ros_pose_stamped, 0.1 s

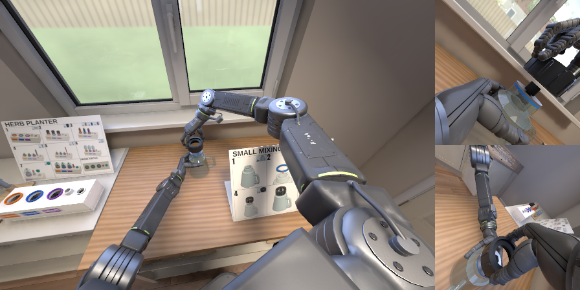R 600 -193 999, 0 1 -100, 2 100 1, 69, tips 12 -1 105, 20 82 107, 5 80 106, -8 36 47, -19 35 43. L 602 -194 894, 1 -100 -7, -100 -1 -1, 81, tips 14 10 103, 17 -82 105, 3 -84 106, -11 -86 102, -23 -87 86. Base. Head -29 43. Camera 127 -43 1432, 64 -36 -68, -49 -87 0
right_pose: {position: {x: 0.6001, y: -0.1926, z: 0.9992}, orientation: {x: -0.010, y: -1.000, z: -0.004, w: 0.002}}
right_gripper: {position: 0.0689}
right_thumb: {thumb_x: 0.0124, thumb_y: -0.0009, thumb_z: 0.1054}
right_index: {index_x: 0.0201, index_y: 0.0816, index_z: 0.1066}
right_middle: {middle_x: 0.0052, middle_y: 0.0797, middle_z: 0.1058}
right_ring: {ring_x: -0.0082, ring_y: 0.0358, ring_z: 0.0472}
right_little: {little_x: -0.0185, little_y: 0.0353, little_z: 0.0427}
left_pose: {position: {x: 0.6016, y: -0.1935, z: 0.8940}, orientation: {x: 0.516, y: -0.516, z: 0.487, w: 0.479}}
left_gripper: {position: 0.0805}
left_thumb: {thumb_x: 0.0142, thumb_y: 0.0098, thumb_z: 0.1031}
left_index: {index_x: 0.0174, index_y: -0.0824, index_z: 0.1053}
left_middle: {middle_x: 0.0032, middle_y: -0.0843, middle_z: 0.1056}
left_ring: {ring_x: -0.0105, ring_y: -0.0857, ring_z: 0.1019}
left_little: {little_x: -0.0232, little_y: -0.0869, little_z: 0.0863}
base: {forward: 0.0000, left: 0.0000, turn_left: 0.000}
head: {pan: -0.513, tilt: 0.742}

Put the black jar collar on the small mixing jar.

right_pose: {position: {x: 0.5998, y: -0.1927, z: 0.9943}, orientation: {x: -0.010, y: -1.000, z: -0.003, w: 0.003}}
right_gripper: {position: 0.0543}
right_thumb: {thumb_x: 0.0127, thumb_y: 0.0097, thumb_z: 0.1065}
right_index: {index_x: 0.0200, index_y: 0.0795, index_z: 0.1066}
right_middle: {middle_x: 0.0052, middle_y: 0.0770, middle_z: 0.1058}
right_ring: {ring_x: -0.0082, ring_y: 0.0355, ring_z: 0.0476}
right_little: {little_x: -0.0183, little_y: 0.0354, little_z: 0.0426}
left_pose: {position: {x: 0.6022, y: -0.1930, z: 0.8932}, orientation: {x: 0.519, y: -0.514, z: 0.485, w: 0.481}}
left_gripper: {position: 0.0654}
left_thumb: {thumb_x: 0.0127, thumb_y: -0.0294, thumb_z: 0.1032}
left_index: {index_x: 0.0168, index_y: -0.0588, index_z: 0.1063}
left_middle: {middle_x: 0.0033, middle_y: -0.0707, middle_z: 0.1056}
left_ring: {ring_x: -0.0104, ring_y: -0.0771, ring_z: 0.1029}
left_little: {little_x: -0.0234, little_y: -0.0850, little_z: 0.0876}
head: {pan: -0.510, tilt: 0.741}
